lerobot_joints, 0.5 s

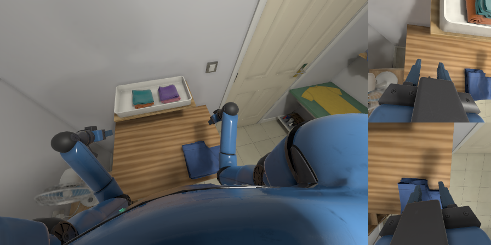R joints 20 5 116 10 -103 -27, 491 -326 1063, 34 6 -94, 18 -98 0, 45. L joints 23 7 129 21 -104 -19, 509 312 1164, 57 -14 -81, -15 -99 6, 43. Torso joints 837. Base. Camera 98 -18 1749, 53 -14 -84, -26 -97 0
{"right_j1.pos": 20.3, "right_j2.pos": 4.6, "right_j3.pos": 116.2, "right_j4.pos": 10.3, "right_j5.pos": -103.0, "right_j6.pos": -26.5, "right_grip.pos": 48, "left_j1.pos": 22.9, "left_j2.pos": 6.5, "left_j3.pos": 129.0, "left_j4.pos": 21.1, "left_j5.pos": -104.3, "left_j6.pos": -19.2, "left_grip.pos": 46, "t1.pos": 836.5, "forward.pos": 0.0, "left.pos": 0.0, "turn_left.pos": 0.0}

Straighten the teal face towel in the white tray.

{"right_j1.pos": 20.3, "right_j2.pos": 4.6, "right_j3.pos": 116.2, "right_j4.pos": 10.2, "right_j5.pos": -103.0, "right_j6.pos": -26.5, "right_grip.pos": 48, "left_j1.pos": 23.2, "left_j2.pos": 2.4, "left_j3.pos": 126.4, "left_j4.pos": 17.0, "left_j5.pos": -101.5, "left_j6.pos": -25.8, "left_grip.pos": 46, "t1.pos": 836.6, "forward.pos": 0.0, "left.pos": 0.1, "turn_left.pos": 0.0}
